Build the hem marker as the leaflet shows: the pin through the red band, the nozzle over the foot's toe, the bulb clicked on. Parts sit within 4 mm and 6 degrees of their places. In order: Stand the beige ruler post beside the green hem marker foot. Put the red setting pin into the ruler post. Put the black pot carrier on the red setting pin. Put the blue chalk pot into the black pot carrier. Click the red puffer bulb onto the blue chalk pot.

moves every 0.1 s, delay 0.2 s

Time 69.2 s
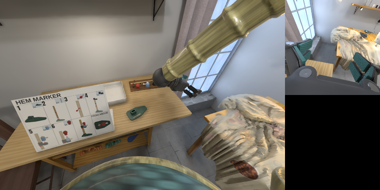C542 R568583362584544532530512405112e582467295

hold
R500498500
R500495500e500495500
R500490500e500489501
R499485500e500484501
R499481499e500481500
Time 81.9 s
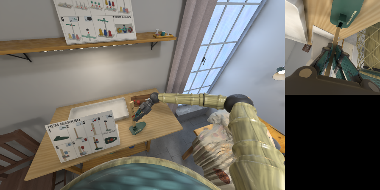C542 R483664361432557454557500418011e627596337

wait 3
R502501500
R504502500
R504503500501499499500
R503504500
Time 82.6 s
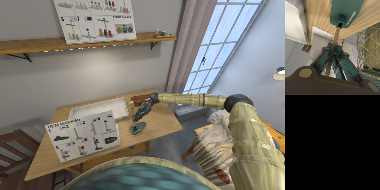C542 R484664361432557454557500418011e627596337

R501505499
R499506498
R498506498
R498506498
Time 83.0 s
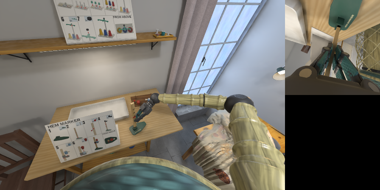C542 R485666361433558454557501418011e627596337

R498505499
R499505499
R500505500
R499504500
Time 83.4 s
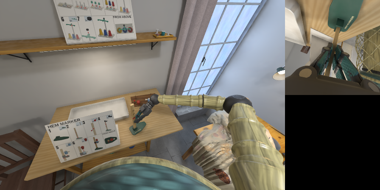C542 R484669361433558454557500418011e626598337

R499502500
hold
hold
hold
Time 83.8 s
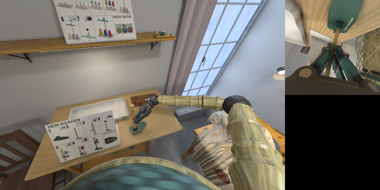C542 R484671360433558454557500418011e626598337

R500501500
R500504500
R500508499
R500510499
R499509500
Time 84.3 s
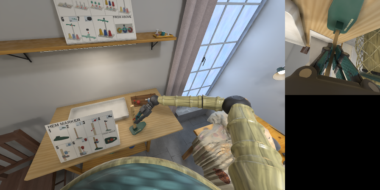C542 R484672360433558454557501418011e626599337

R499508500
R499506499
R500504499e500508498
R500502499e501506498
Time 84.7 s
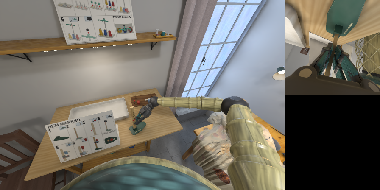C542 R484676361433558454557500418011e625601337

hold
hold
hold
R499502499500500499516
hold
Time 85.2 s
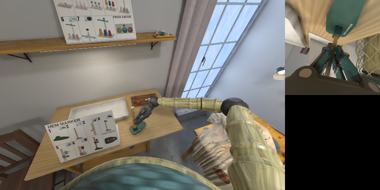C542 R484676361433558454557501418011e625602337

hold
hold
hold
hold
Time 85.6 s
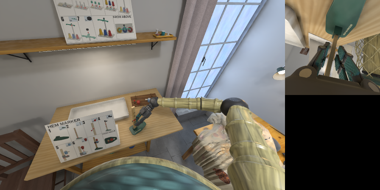C542 R484676360433558454557500418027e625602337

hold
hold
R500499501
R505497504
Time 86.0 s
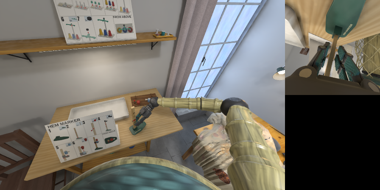C542 R484676360433558454557500418028e625602337

R510495508
R515493515500502499500
R516491522500504496503
R509493528500507493500
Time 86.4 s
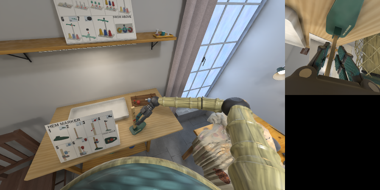C542 R486675362433558454557500418027e626601336

R499496532501510490500e489479511
R491499535501513488500
R488499537501514487500
R488499536501514486500
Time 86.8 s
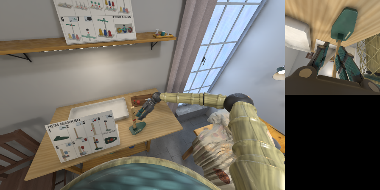C542 R489673376435566462546495411030e623591340

R488498536501514486500
R489499536501514487503e469470517
R490500535501515487500e466472516
R490500535501515486500
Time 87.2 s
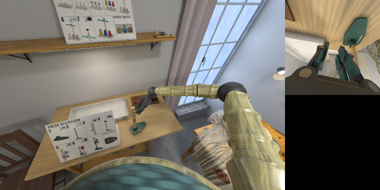C542 R484672391444579475525488404030e610578348

R490499535501515486500
R489499534501515487500
R490498534500515487500
R491498533500514487500e455480509
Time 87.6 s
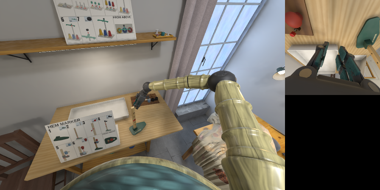C542 R480673405455588486503486401033e597568353

R490498532501514487503e452482508
R490499530501515487500e452485506
R491499529500515487500e450490505
R492499529500515487500e449495504
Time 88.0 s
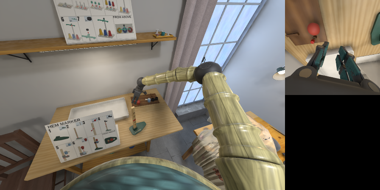C542 R476672419470595494479487403035e577560358

R493500528500515487500e452500502
R493501525501514488500e454505502
R493503520501512489500e459508500
R496507513501508492500
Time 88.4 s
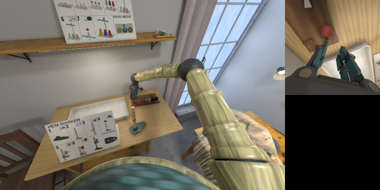C542 R472672432488599498456493411036e556558359

R498511507501505495500
R500512503
R499510501
R500507500
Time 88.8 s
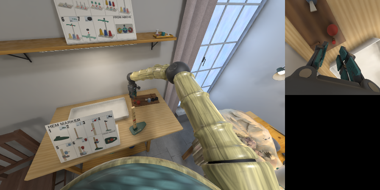C542 R470675439500600500443500418036e543562359

hold
hold
hold
hold
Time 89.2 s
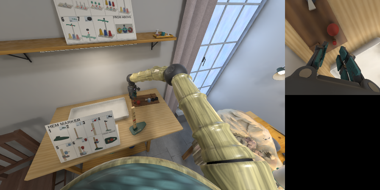C542 R470678439500600500443500418037e542564359

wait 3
R500504499
R500508498
R500513497
R500516498
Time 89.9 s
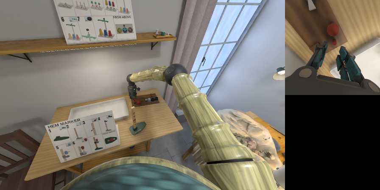C542 R470678439500600500443500418036e541564360

R500517499
R500516499
R500512500
R500507500
